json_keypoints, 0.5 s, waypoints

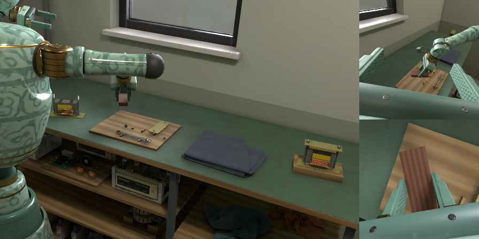R 489 -300 143, 38 17 -91, 41 -91 0, 40. L 400 -11 471, 38 -91 -18, -92 -35 -15, 110. Base. Camera -1065 -927 815, 89 20 -42, 25 -97 7
{"right": {"points": [443.6, -320.7, 251.7, 477.2, -273.2, 142.6, 501.4, -327.7, 142.6]}, "left": {"points": [355.0, 97.9, 492.7, 340.2, -34.1, 461.7, 460.2, 11.8, 480.9]}, "base": [0.0, 0.0, 0.000]}

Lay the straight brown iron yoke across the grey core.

{"right": {"points": [467.2, -222.5, 253.3, 486.3, -174.6, 144.5, 503.3, -185.7, 144.5]}, "left": {"points": [354.6, 98.3, 492.7, 339.7, -33.8, 461.7, 459.8, 12.1, 481.0]}, "base": [0.1, 0.0, 0.000]}
